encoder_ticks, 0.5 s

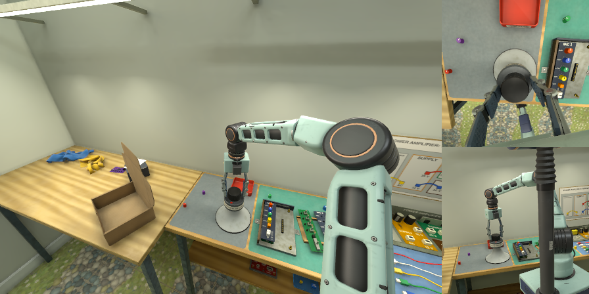R joints 27 44 60 88 -39 72 -144, 553 106 165, 0 0 -100, 5 -100 0, 69. Torso joints 329. Camera 11 140 673, 88 4 -47, 5 -100 0
2355,2545,2734,3051,1600,2862,413,69,329

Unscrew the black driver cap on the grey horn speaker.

2265,2474,2568,3046,1726,2816,1042,69,329
